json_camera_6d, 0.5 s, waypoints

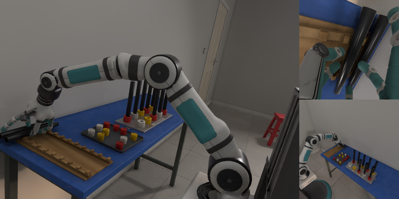R -474 118 888, -52 75 41, -31 -62 72, 76, tips 0 -27 147, 97 -32 140, 16 21 147, -50 68 147, -25 -8 147. Base. Camera 475, 17 -95 -26
{"arm": {"position": [-0.474, 0.118, 0.888], "rotation": [-0.796, -0.247, -0.552, -0.311, -0.616, 0.723], "gripper": 0.076, "thumb": [0.000, -0.027, 0.147], "index": [0.097, -0.032, 0.140], "middle": [0.016, 0.021, 0.147], "ring": [-0.050, 0.068, 0.147], "little": [-0.025, -0.008, 0.147]}, "base": [0.000, 0.000, 0.000]}

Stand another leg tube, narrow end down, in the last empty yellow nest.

{"arm": {"position": [-0.484, 0.132, 0.896], "rotation": [-0.797, -0.245, -0.552, -0.312, -0.616, 0.723], "gripper": 0.076, "thumb": [0.000, -0.027, 0.147], "index": [0.097, -0.032, 0.140], "middle": [0.016, 0.021, 0.147], "ring": [-0.050, 0.068, 0.147], "little": [-0.025, -0.008, 0.147]}, "base": [0.000, 0.000, 0.000]}
